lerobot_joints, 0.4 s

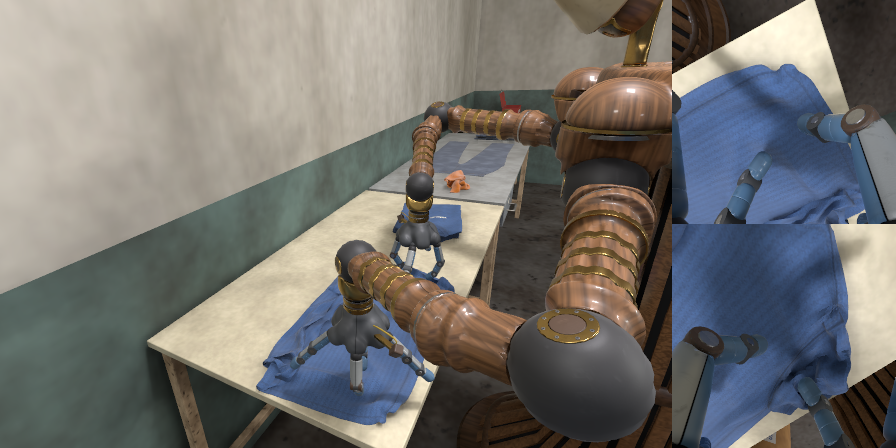R joints 27 95 -110 128 81 -71 -78, 469 -19 877, 1 0 -100, -100 1 -1, 56, tips 0 -38 179, 146 0 157, 0 37 179, -146 0 157. L joints 86 86 -106 129 77 -80 -30, 473 434 868, 0 0 -100, -28 96 0, 48, tips 0 34 178, 144 0 160, 0 -34 179, -146 0 157. Torso joints 294. Base. Camera 219 1002 1492, 42 -82 -39, -90 -43 -6
{"right_j1.pos": 27.4, "right_j2.pos": 95.2, "right_j3.pos": -109.6, "right_j4.pos": 127.7, "right_j5.pos": 81.3, "right_j6.pos": -71.1, "right_j7.pos": -78.5, "right_grip.pos": 29, "right_thumb_x.pos": 0.0, "right_thumb_y.pos": -37.9, "right_thumb_z.pos": 179.1, "right_index_x.pos": 145.8, "right_index_y.pos": -0.1, "right_index_z.pos": 157.3, "right_middle_x.pos": -0.3, "right_middle_y.pos": 37.5, "right_middle_z.pos": 179.1, "right_ring_x.pos": -146.4, "right_ring_y.pos": -0.1, "right_ring_z.pos": 157.1, "left_j1.pos": 86.4, "left_j2.pos": 86.3, "left_j3.pos": -105.6, "left_j4.pos": 128.8, "left_j5.pos": 76.7, "left_j6.pos": -80.1, "left_j7.pos": -29.8, "left_grip.pos": 25, "left_thumb_x.pos": 0.0, "left_thumb_y.pos": 33.8, "left_thumb_z.pos": 178.5, "left_index_x.pos": 143.5, "left_index_y.pos": 0.0, "left_index_z.pos": 159.8, "left_middle_x.pos": -0.1, "left_middle_y.pos": -33.6, "left_middle_z.pos": 178.9, "left_ring_x.pos": -146.3, "left_ring_y.pos": 0.0, "left_ring_z.pos": 157.1, "t1.pos": 294.0, "forward.pos": 0.0, "left.pos": 0.0, "turn_left.pos": 0.0}

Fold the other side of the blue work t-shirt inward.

{"right_j1.pos": 25.0, "right_j2.pos": 93.5, "right_j3.pos": -110.9, "right_j4.pos": 135.3, "right_j5.pos": 77.0, "right_j6.pos": -72.7, "right_j7.pos": -67.8, "right_grip.pos": 29, "right_thumb_x.pos": 0.0, "right_thumb_y.pos": -38.0, "right_thumb_z.pos": 179.1, "right_index_x.pos": 145.8, "right_index_y.pos": -0.1, "right_index_z.pos": 157.2, "right_middle_x.pos": -0.3, "right_middle_y.pos": 37.6, "right_middle_z.pos": 179.0, "right_ring_x.pos": -147.3, "right_ring_y.pos": -0.1, "right_ring_z.pos": 156.9, "left_j1.pos": 92.0, "left_j2.pos": 87.7, "left_j3.pos": -110.0, "left_j4.pos": 136.5, "left_j5.pos": 73.4, "left_j6.pos": -78.0, "left_j7.pos": -40.0, "left_grip.pos": 25, "left_thumb_x.pos": 0.0, "left_thumb_y.pos": 33.9, "left_thumb_z.pos": 178.5, "left_index_x.pos": 147.5, "left_index_y.pos": 0.0, "left_index_z.pos": 155.8, "left_middle_x.pos": -0.1, "left_middle_y.pos": -34.0, "left_middle_z.pos": 179.1, "left_ring_x.pos": -146.4, "left_ring_y.pos": 0.0, "left_ring_z.pos": 157.0, "t1.pos": 292.8, "forward.pos": -0.1, "left.pos": 0.0, "turn_left.pos": 0.0}
